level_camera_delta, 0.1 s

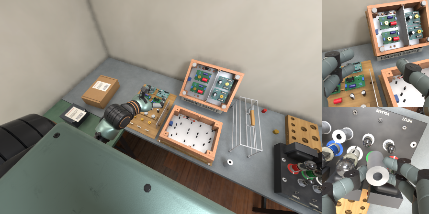R 728 586 52, -1 100 -1, -99 -1 12, 18, tips 0 -17 144, 12 18 146, -12 17 146. L -16 487 402, 57 38 73, 76 10 -64, 59, tips 0 39 146, 12 -37 147, -12 -37 147. Base. Camera 1609, 0 83 56, 100 0 0

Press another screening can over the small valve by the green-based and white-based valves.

R514524484501497502485t500536478i500469484m500468484 L500500501500500500501t500500501i500500500m500500500 B500500500
